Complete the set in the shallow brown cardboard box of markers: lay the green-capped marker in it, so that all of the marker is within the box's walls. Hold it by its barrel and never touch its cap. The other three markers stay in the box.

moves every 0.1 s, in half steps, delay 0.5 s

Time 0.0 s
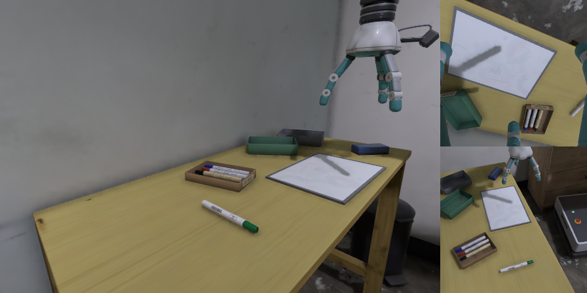C516 R579516382500600500418500442142t500418647i571541647m429541647e599454367

hold
R487500496t500504500i497498500m503498500
R466500488500498500500t500507500i494496500m506497500
R437500478500496500500t500510500i492495500m508495500
R411500472500494500500t500510500i491495500m509495500
R394500466500494500500t500508500i491495500m509495500
R391500464500494500500t500506500i491495500m509495500
R392500462500494500500t500505500i491495500m509495500
R391500464499494502500t500506500i491495500m509495500
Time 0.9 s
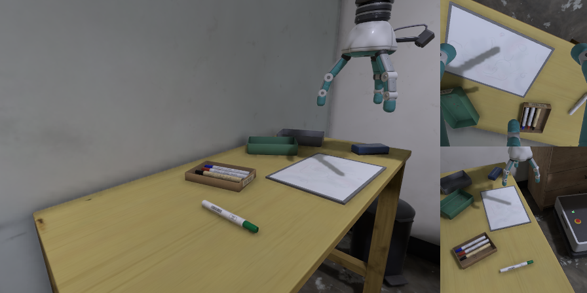C516 R573516379500600500419500441133t500426647i564537647m435537647e593454365

R391500464499494502500t500507500i491495500m509495500
R393500465t500508500i491495500m509495500
R393500463500494500500t500508500i490495500m510494500
R393500465500494500500t500508500i490494500m510494500
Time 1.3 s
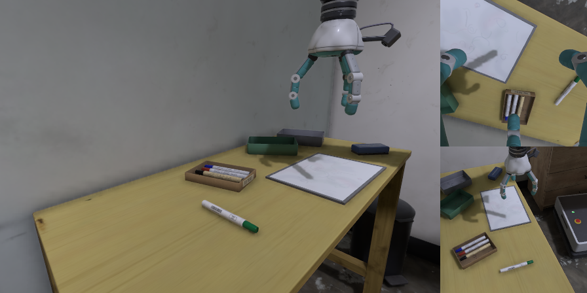C516 R551516372501600500422501438109t500435647i553531647m447531647e573454360

R393500465500494500500t500508500i490494500m510494500
R391500464499494502500t500508500i490494500m510494500
R399500466499494502500t500508500i490494500m510494500
R407500467500494500500t500509499i490494499m510494499
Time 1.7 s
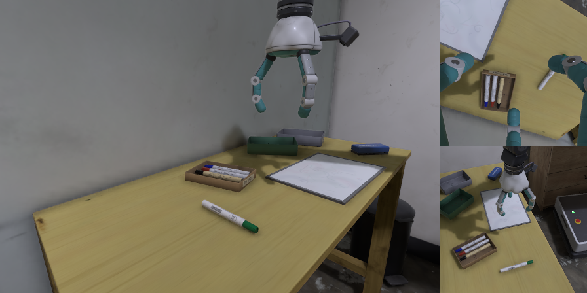C516 R526516364500600500425500434083t500446647i541524647m459524647e552454354

R426500474500496500500t500510500i495497500m505497500
R444500481t500511500i495497500m505497500
R469500491t500511500i496498500m504498500
R487500496t500508500i499499500m501499500
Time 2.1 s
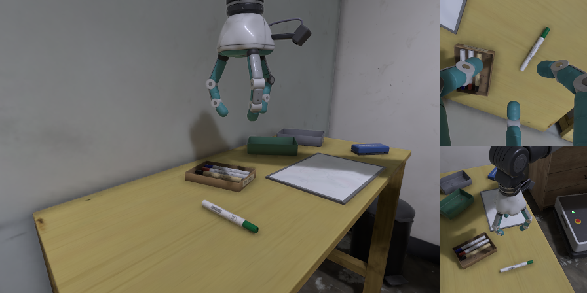C516 R507516357500600500427500432061t500455647i531518647m469518647e531454349

Rt500507498i489494496m511494496
Rt500501500i499500500m501499500
Rt500501500i499500500m501500500
Rt500506499i495497498m505497498
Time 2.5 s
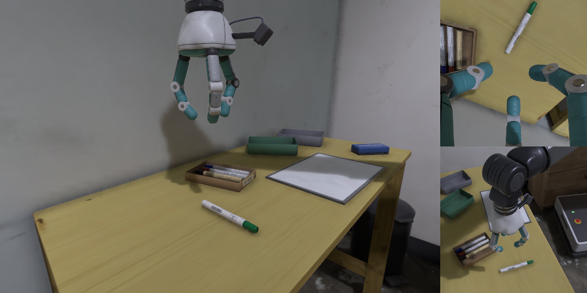C516 R495516353500600500428500430040t500469647i523513647m477513647e519454345

R500508500t500502501i502501501m498501501e500508500
R500520500t500500501m497502501e500520500
R500534500t500498501e500534500
R500546500e500542500
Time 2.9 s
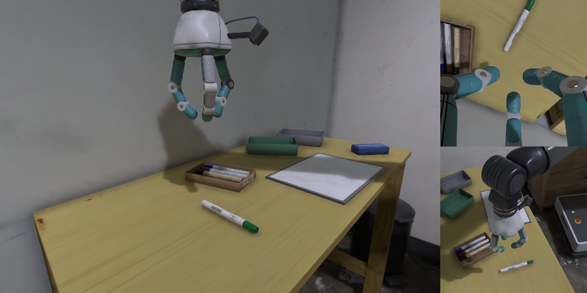C516 R495516353500600500428500430032t500473646i520512646m480511646e519454345

R500558500e500548500
R500562500e500548500
R500562500e500548500
R500560500e500548500
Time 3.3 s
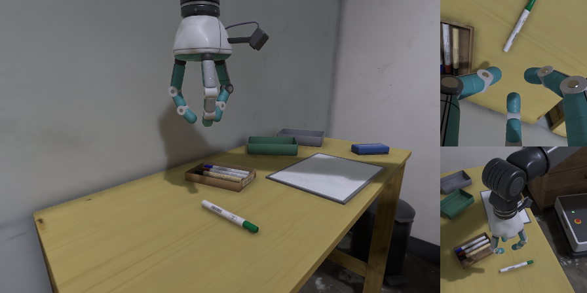C516 R495519353500600500428500430033t500475647i521512647m479512646e519458345

R500562500e500548500
R500560500e500548500
R500560500e500548500
R500560500e500548500
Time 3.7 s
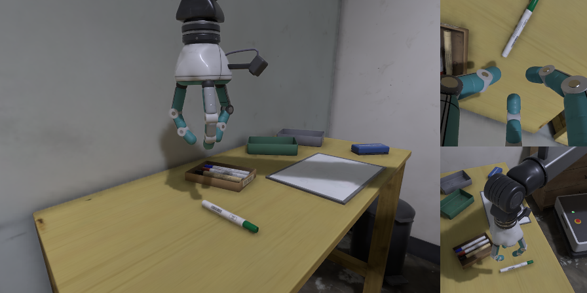C516 R495529353500600500428500430034t500475647i521513647m478513647e519468345

R500560500e500548500
R500560500e500548500
R500558500e500548500
R500550500e500548500
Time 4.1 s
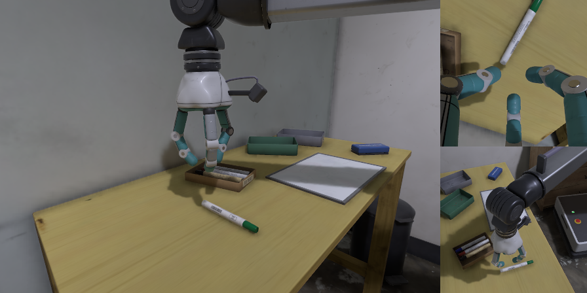C516 R495541353500600500428500430034t500475647i521513647m478513647e519478345

R500536500e500536500
hold
R502502501
hold
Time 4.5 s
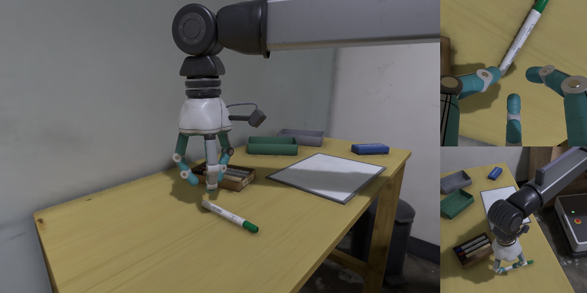C516 R495549353500600500428500430034t500475647i521513647m478513647e519488345

hold
hold
R502498501500498500500
R504500502
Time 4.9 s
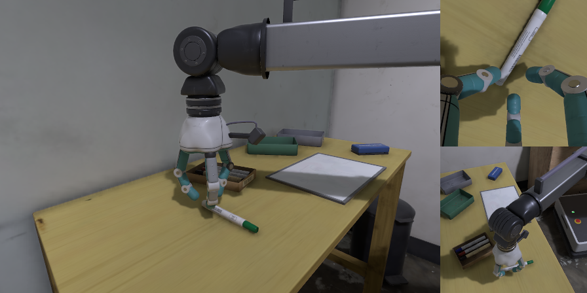C516 R495554353500600500428500430034t500475647i521513647m478513647e519493345

R505500503
hold
hold
hold
R500504500
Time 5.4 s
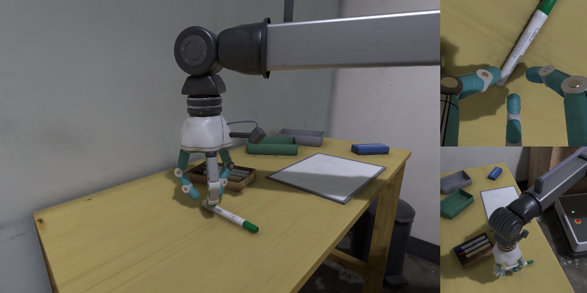C516 R495554353500600500429500430034t500475647i521513647m478513647e519492345

R500514500e500516500
R500528500e500528500
R500532500e500532500
R500522500e500522500
hold
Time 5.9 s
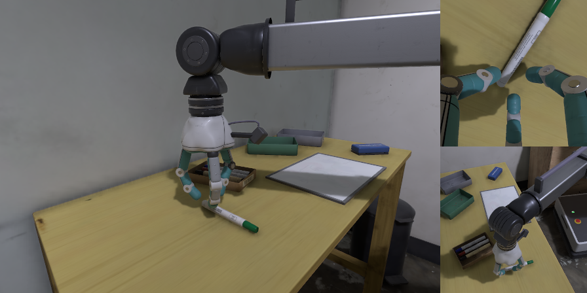C516 R496554354500600500429500430034t500475647i521513647m478513647e519493346

hold
Rt500501500i499499500
Rt500505500i496498500m503498500
Rt500506500i495497500m504497500
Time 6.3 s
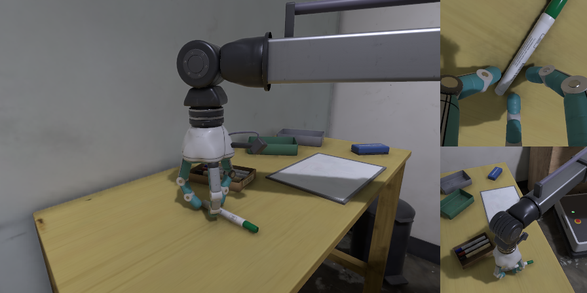C516 R496560354500600500429500430034t500475647i521513647m478513647e519498346

Rt500506500i495497500m504497500
Rt500506500i495497500m504497500
Rt500506500i495497500m505498500
Rt500506500i495497500m505498500
Rt500500499i494497499m505497499
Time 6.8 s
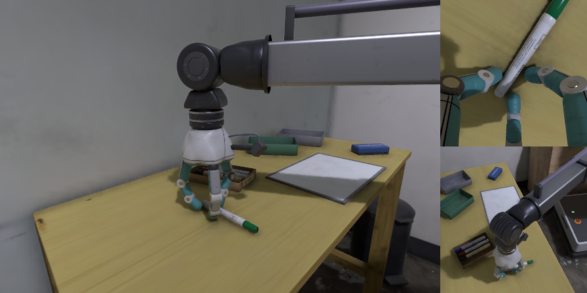C516 R496560354500600500429500430028t500479647i519511647m480511647e519498346

Ri494496499m505496500
Ri494495499m505496500
Ri494496499m505496499
Ri494496499m506496499
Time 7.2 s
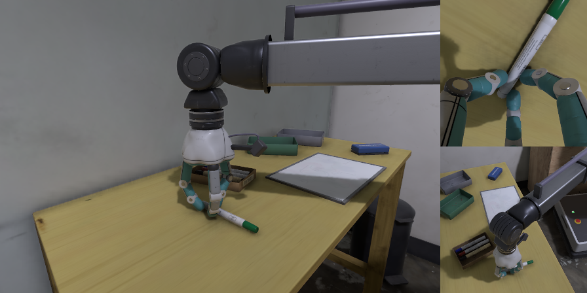C516 R496560354500600500429500430017t500484648i514509648m485509647e519498346

Ri494496499m506496499
Rm506496499
Rt500504498i495495496m505497497
Rt500509496i489492492m510493493
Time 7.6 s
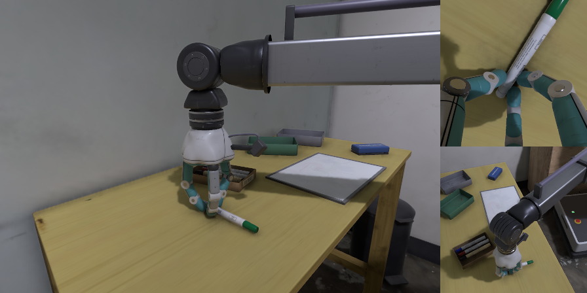C516 R496560354500600500429500430012t500481647i509506648m490507647e519498345

Rt500514494i483489488m515490489
R500500500t500515493i483489487m516490488
Ri483489488m515491489
hold
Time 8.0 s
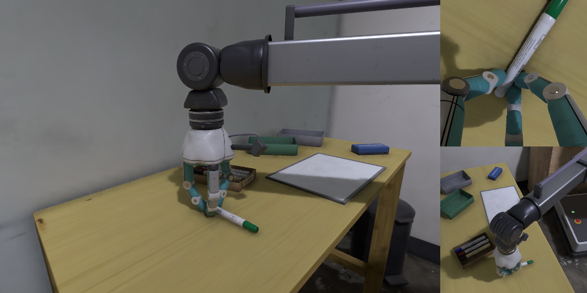C516 R496560353500600500429500430009t500481647i507505648m492505648e519498345

hold
R500498500
R500488500e501488498
R500472500e500472500
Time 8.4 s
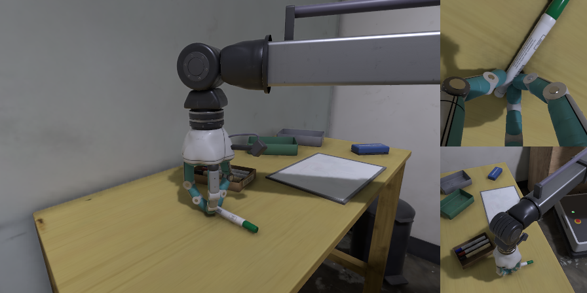C516 R496560354500600500429500430005t500482647i505504647m494504646e519498346

R500454500e501460498
R500448500e500452500
R500452500e500452500
R500464500e501464498
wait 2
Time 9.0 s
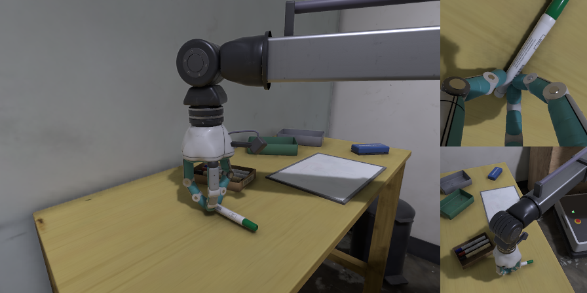C516 R496556354500600500429500430005t500482647i505504647m494504646e519493346

hold
hold
hold
R495500529500494504500
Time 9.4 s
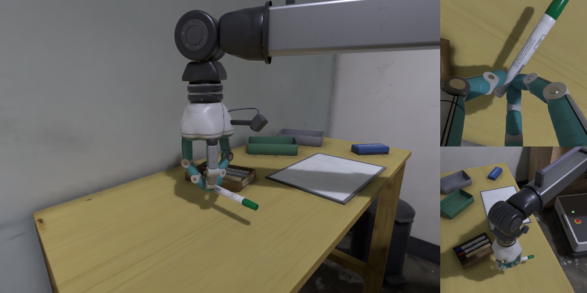C516 R496548354500600500429500430005t500482647i505504647m494504646e519486346

R489500559499486511500
R483498592499480515500
R481496607498476517500
R479496615499472520500
R479496610499474520500
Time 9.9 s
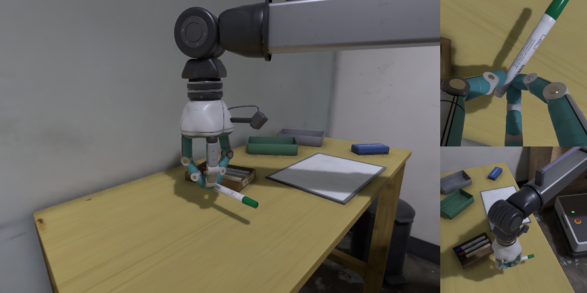C516 R495548355499600500430500429005t500482647i505504647m494504646e519486347

R483494588498478517500
R490494562499486511500
R496496531501492507500
R497498510
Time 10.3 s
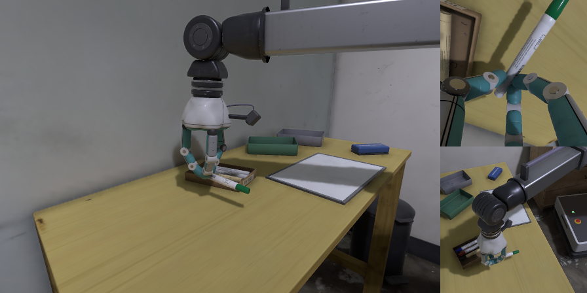C516 R491547375488599498443491419005t500482647i505504647m494504646e521486366

hold
hold
R500506500
R500518500e498518499
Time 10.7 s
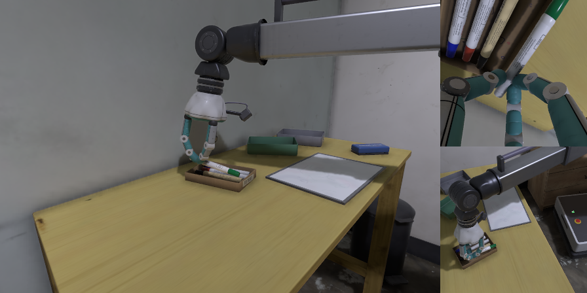C516 R488546389480598495453486413005t500482647i505504647m494504646e523486380

R500534500e498534499
R500542500e498542499
R500538500e498538499
R500520500e497522501
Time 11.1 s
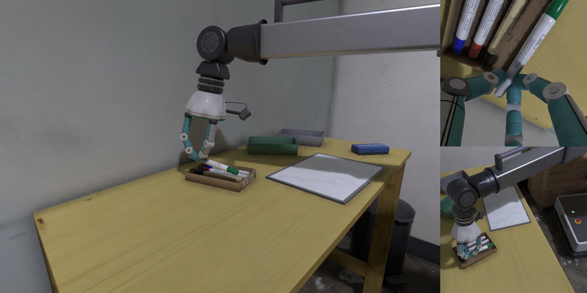C516 R488547389479598496454486412005t500482647i505504647m494504646e523486380

hold
hold
hold
hold
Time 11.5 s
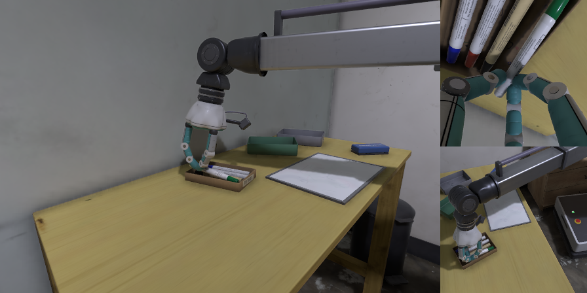C516 R488555389479598496454486413005t500482647i505504647m494504646e523494380

R502500501t500513494i485490490m513492491
Rt500506497i496497495m503498496
Rt500495499i511505499m489506500
Rt500490500i519509500m482510501
Rt500490500i520510501m483509502
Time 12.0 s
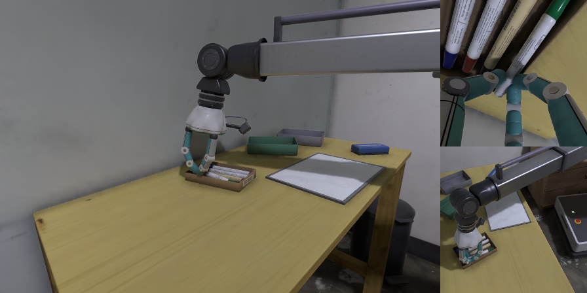C516 R488555389479598496454486413005t500482647i505504647m494504646e523494380

Rt500494500i512507501
Ri507504501
Ri505503501
Ri501501501
R500494500t500501501i499499501
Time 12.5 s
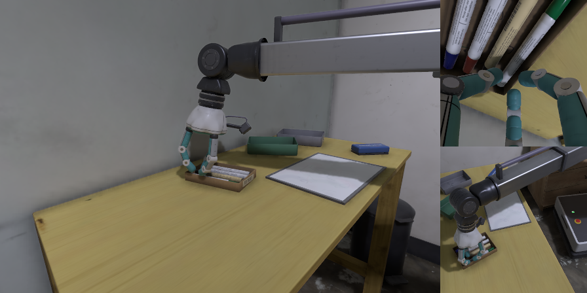C516 R488555389479598496454486413032t500473646i519511646m480512646e523494380

R500482500i499499500e497480501
R500462500e499466502
R500448500e501454503
R502438501e504450502
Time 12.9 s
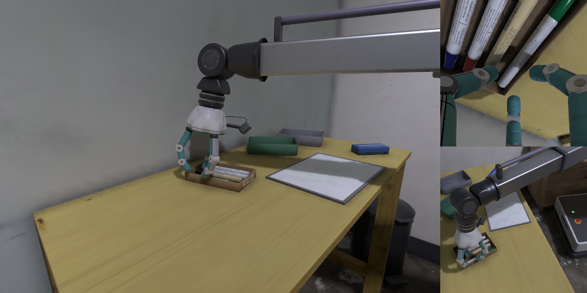C516 R488555389479598496454486413042t500471646i526515647m476514647e523494380

R502440501e504452502
R500440500e501452503
R499444502e497452501
R499454502e493452501
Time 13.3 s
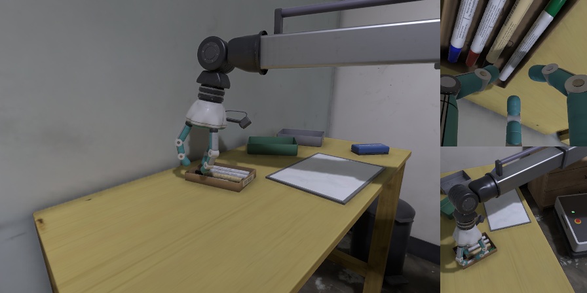C516 R488547389479598495454486413040t500472647i525514647m476514647e523488380

R500470500e494470499
hold
hold
hold
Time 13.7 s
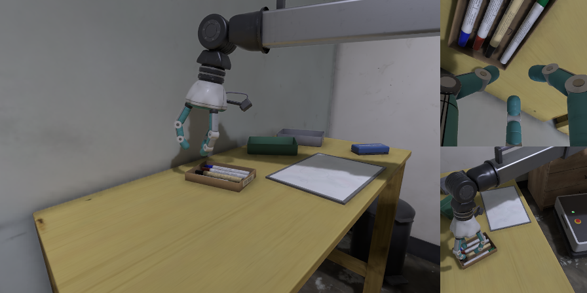C516 R488537389478598495454486413040t500472647i525514647m476514647e524478380

hold
hold
hold
hold
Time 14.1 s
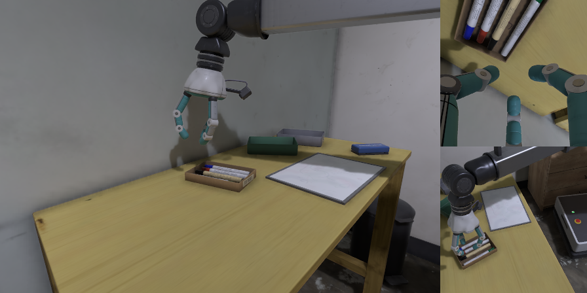C516 R488535389479598496454486413040t500472647i525514647m476514647e523474380

hold
hold
hold
hold
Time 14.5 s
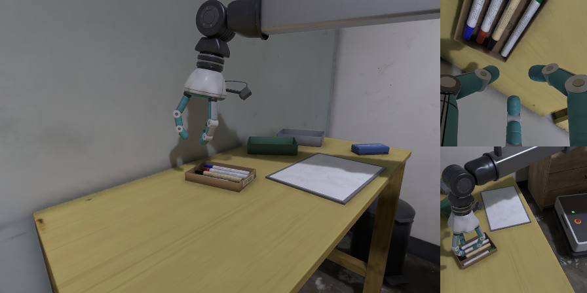C516 R488535389479598496454486413040t500472647i525514647m476514647e523475380

hold
hold
hold
hold
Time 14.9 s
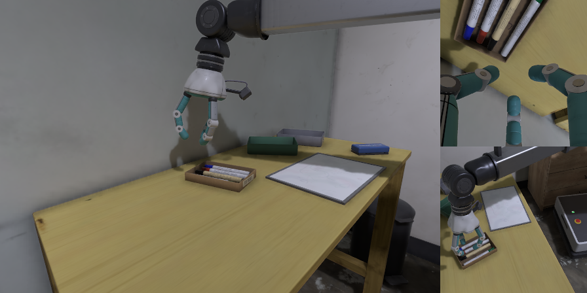C516 R488535389479598496454486413040t500472647i525514647m476514647e523474380

done
